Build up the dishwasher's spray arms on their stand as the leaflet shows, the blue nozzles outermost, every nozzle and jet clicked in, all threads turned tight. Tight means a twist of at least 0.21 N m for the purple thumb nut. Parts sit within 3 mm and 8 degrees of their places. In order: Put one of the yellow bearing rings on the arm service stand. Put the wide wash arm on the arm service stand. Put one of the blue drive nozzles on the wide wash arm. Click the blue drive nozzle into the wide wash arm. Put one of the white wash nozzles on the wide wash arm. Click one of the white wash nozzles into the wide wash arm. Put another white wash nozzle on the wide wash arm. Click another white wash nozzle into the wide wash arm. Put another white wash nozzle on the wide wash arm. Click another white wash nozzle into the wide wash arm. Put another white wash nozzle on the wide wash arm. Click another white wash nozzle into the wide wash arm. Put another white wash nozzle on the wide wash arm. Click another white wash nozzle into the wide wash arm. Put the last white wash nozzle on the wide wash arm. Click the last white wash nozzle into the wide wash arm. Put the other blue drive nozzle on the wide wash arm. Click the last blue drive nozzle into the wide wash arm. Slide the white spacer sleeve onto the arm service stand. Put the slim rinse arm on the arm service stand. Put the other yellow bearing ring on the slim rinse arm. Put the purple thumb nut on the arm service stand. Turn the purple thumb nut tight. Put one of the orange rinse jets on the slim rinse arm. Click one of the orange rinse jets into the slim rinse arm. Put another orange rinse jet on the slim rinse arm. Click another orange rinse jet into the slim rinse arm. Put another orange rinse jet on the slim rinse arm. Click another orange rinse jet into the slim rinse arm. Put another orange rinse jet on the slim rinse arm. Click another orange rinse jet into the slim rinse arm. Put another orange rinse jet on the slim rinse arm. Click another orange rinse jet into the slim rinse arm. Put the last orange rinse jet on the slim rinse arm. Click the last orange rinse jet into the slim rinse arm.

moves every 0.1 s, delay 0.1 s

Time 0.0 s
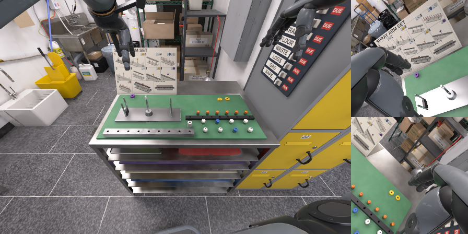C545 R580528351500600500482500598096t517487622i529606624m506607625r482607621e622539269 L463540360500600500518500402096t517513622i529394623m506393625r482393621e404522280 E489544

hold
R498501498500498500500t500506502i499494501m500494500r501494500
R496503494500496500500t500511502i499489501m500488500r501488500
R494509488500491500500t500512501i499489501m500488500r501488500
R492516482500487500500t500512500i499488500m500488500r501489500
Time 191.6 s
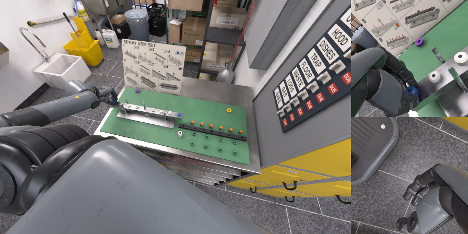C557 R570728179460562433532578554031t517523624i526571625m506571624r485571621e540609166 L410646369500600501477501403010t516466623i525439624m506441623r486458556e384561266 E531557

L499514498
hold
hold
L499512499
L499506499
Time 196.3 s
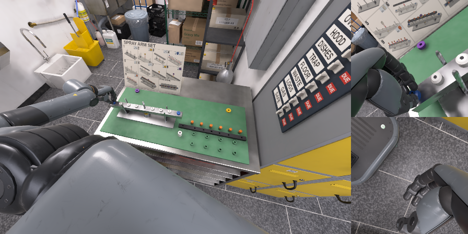C557 R570729180460562433531578554031t517523624i526571625m506571624r485571621e540609167 L410644370503600502477503403005t515465622i524445624m506442624r487459563e383561267 E531557

L499497497t500501500i500499500m500500499e499497494
L500493499m500499500e500502494
L501492500t500502500i500498500m500498500e501506495
L501491499t500505500i501493500m500494500r500500501e501505496
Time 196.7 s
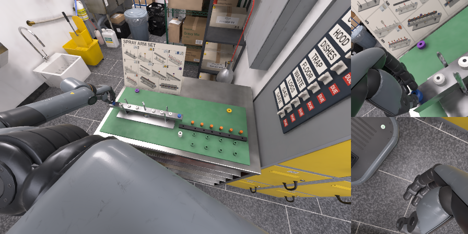C558 R570728179460562433532578553031t517523624i526571625m506571624r485571621e541609165 L410641368504600500477500403007t515466623i524444624m506441624r487459563e384561263 E531557

L501492499t501510500i501488500m500490500r500500502e501505496
L500496500t501511501i501487500m500489500r500500503e501504499
Lt501507501r500500503
hold
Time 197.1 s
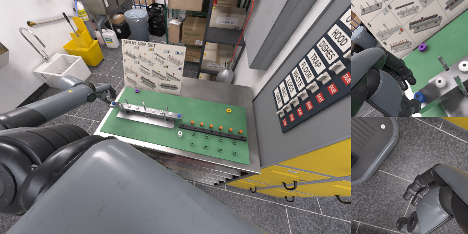C558 R570729179460562433532578554031t517523624i526571625m506571624r485571621e541609166 L410639368504600500477500403030t516477623i526430624m506430624r487460565e384563262 E531557

L500500500
hold
hold
hold
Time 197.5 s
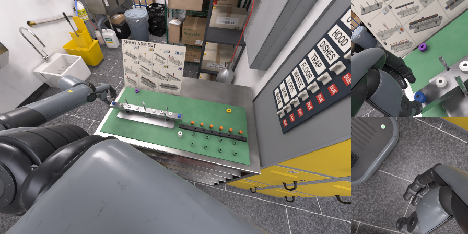C558 R570729179460562433532578554031t517523624i526571625m506571624r485571621e541609166 L410639368504600500477501403032t517477624i526429624m506429624r487459566e384563262 E531557

L500500499
hold
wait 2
R500498500 L500498500
R500491500e500492500 L500492501e500491501
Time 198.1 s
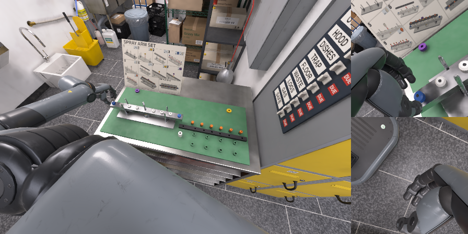C558 R570729179460562433532578554031t517523624i526571625m506571624r485571621e541609165 L410639368504600500477500403032t517477624i526429624m506429624r487459566e384562262 E531557

R500483500e500483500 L500483500e500482501
R500477499e500478499 L500476500e500478500
R500475499e499477498 L500475500e500478500
R500476500e499477499 L501476500e500478500
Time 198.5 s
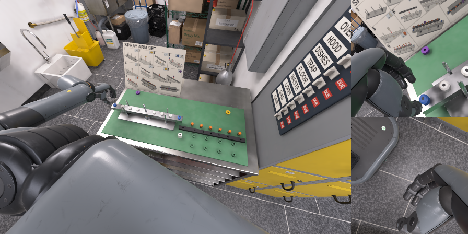C558 R570727179460562433532578554031t517523624i526571625m506571624r485571621e540607164 L410638368503600500477500403032t517477624i526429624m506429624r487459566e384561262 E531557

R500481501e501480502 L501481500e500479501
R500490501e503486504 L500489500e501485502
Le500493501
hold
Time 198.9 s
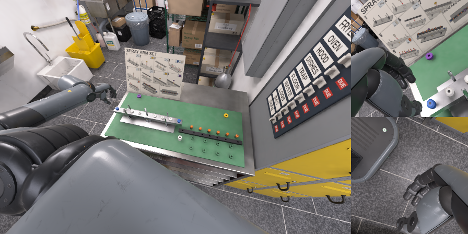C558 R570729179460562433532578554031t517523624i526571625m506571624r485571621e541609166 L410639368504600500477500403032t517477624i526429624m506429624r487459566e384562262 E531557

hold
R500499499
hold
L501495500t500505500i500495500m500495500e501504498
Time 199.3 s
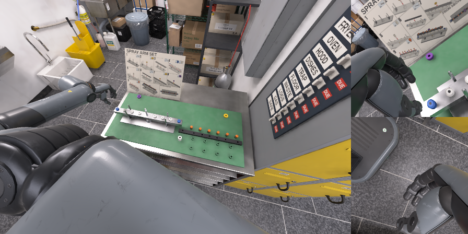C558 R570728179460562433532578554031t517523624i526571625m506571624r485571621e541609165 L410639368504600500477500403032t517477624i526429624m506429624r487459566e384562262 E531557

L502488500t500506500e502508494
L508482500500499500500e503513491
L518480500500498500500m500498500e505520493
L530485500500496500500e506521499
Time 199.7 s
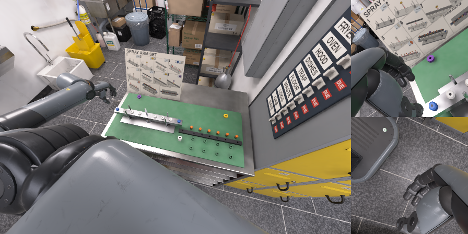C558 R570729179460562433532578554031t517523624i526571625m506571624r485571621e541609165 L413634368504600500478500402042t516483624i526424624m506424624r487459566e385568259 E531557

L543498499499494500500
L551507500499493501500
L554509500500493501500
L555510498501493501500
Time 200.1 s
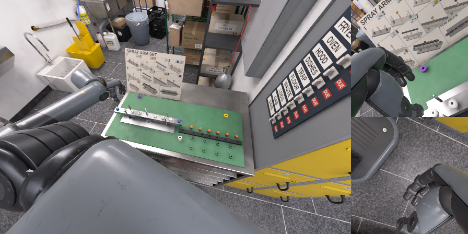C558 R570728179460562433532578554031t517523624i526571625m506571624r485571621e541609165 L431633368503600499487499401043t516483624i526424624m506423624r487459566e389578264 E531557

L554510495500493500500
L553510492500493500500
L552510488500493500500
L551510483500493500500
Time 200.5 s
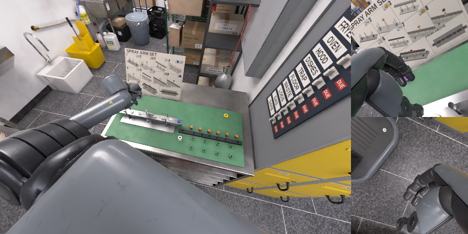C558 R570728179460562433532578554031t517523624i526571625m506571624r485571621e541609165 L455637365502600499498499400043t516483624i526424624m506423624r487459566e397590271 E531557

L550509478500494500500
L547510474500494501500e522523509
L545510470500493501500e523522506
L542509466500493500500e525522501
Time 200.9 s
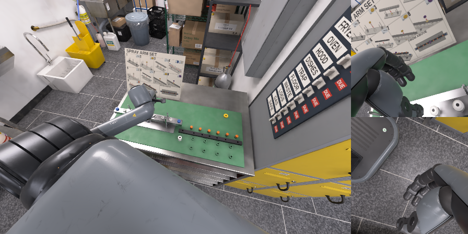C558 R570728179460562433532578554031t517523624i526571625m506571624r485571621e541609165 L476642355501600500508500400043t516483624i526424624m506423624r487459566e407601275 E531557

L541509463500494500500e526522498
L539509462499495500500e527521497
L539509462499494500500e529520496
L538512463500494500500e531519495
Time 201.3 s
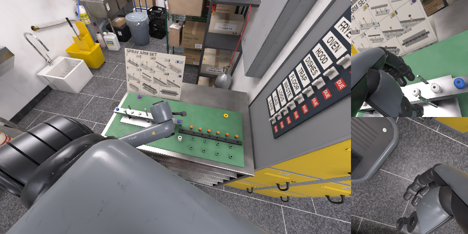C558 R570729179460562433532578554031t517523624i526571625m506571624r485571621e541609165 L494645339501600500518500402043t516483624i526424624m506423624r487459566e419610273 E531557

L536518465500495500500e531517493
L530526470499496500500e525513492
L521535479499497500500e518508493
L512537488499498500500e510505494
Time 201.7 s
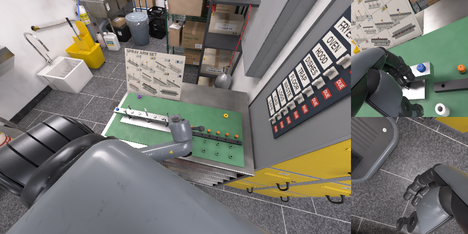C558 R570729179460562433532578554031t517523624i526571625m506571624r485571621e541609166 L508655325500600500525500403043t516483624i526424624m506423624r487459566e429616270 E531557

L504530495e504502497
L501518499
hold
hold
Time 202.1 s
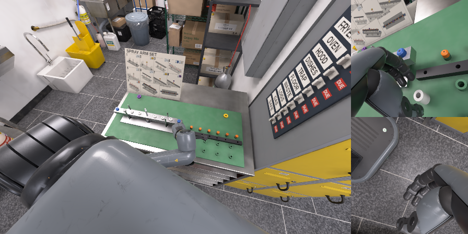C558 R570728179460562433532578554031t517523624i526571625m506571624r485571621e541609165 L510665323500600499527499404043t516483624i526424624m506423624r487459566e431617269 E531557

hold
hold
hold
L499500501
hold
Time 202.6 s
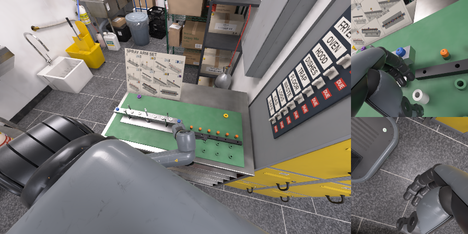C558 R570729179460562433532578554031t517523624i526571625m506571624r485571621e541609165 L510665323500600499526499404043t516483624i526424624m506423624r487459566e431616269 E531557

hold
hold
L500508501t500494500i500505500m500505500
L499516502t500488500i499510500m500511500
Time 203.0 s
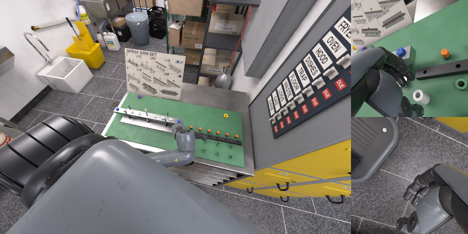C558 R570729179460562433532578554031t517523624i526571625m506571624r485571621e541609165 L510667323500600499526499404041t517482624i526425624m506424624r487459566e431616269 E531557

L499520502t500487500i499511500m500512500
L500518501t500489500i499511500m500511500
L500511500t501493498i500503499m500503498
Lt501500500i500501500m500502500
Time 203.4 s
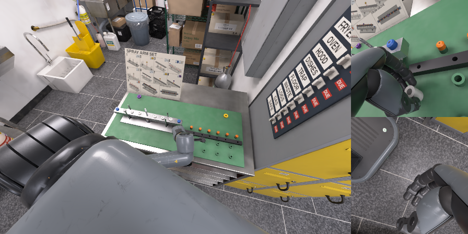C558 R570729179460562433532578554031t517523624i526571625m506571624r485571621e541609165 L510674324500600499526499404016t517469624i525437624m506437624r487459566e431617269 E531557

Lt500497499i500502500m500503500
Lt501485496i499509498m500509498r500500498
Lt502473490i499514495m500513494r500500497
Lt503472488i499513495m500514493
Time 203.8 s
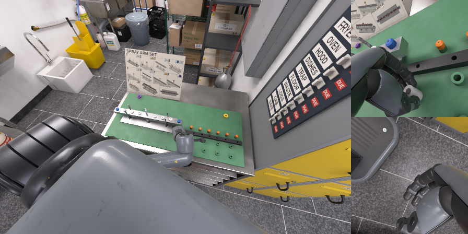C558 R570729179460562433532578554031t517523624i526571625m506571624r485571621e541609165 L510674323500600499526499404012t517467623i525439624m506438625r487459565e431617269 E531557

Lt503475490i499512496m500513494r500500497
Lt503478492i499510497m500512495r500500497
Lt503480493m500511495
L500499500t503483494i499509497m500510496r500500497
